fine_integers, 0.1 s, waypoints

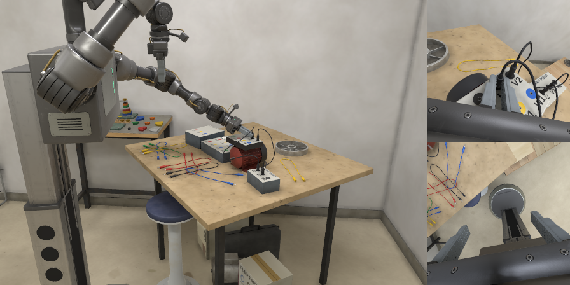R 309 53 524, 0 0 -100, 0 -100 0, 110. L 713 405 176, 82 -37 -45, -41 -91 -1, 10. Base. Camera 366 -1183 709, 10 94 -34, 99 -10 0
30860,5350,52434,-31401,-16,-52,11000,71320,40461,17556,24447,-5337,15166,1044,0,0,0

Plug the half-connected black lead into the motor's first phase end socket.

31190,5445,52368,-31407,-15,-15,11000,71236,40314,17648,24568,-5410,14795,2644,0,0,3
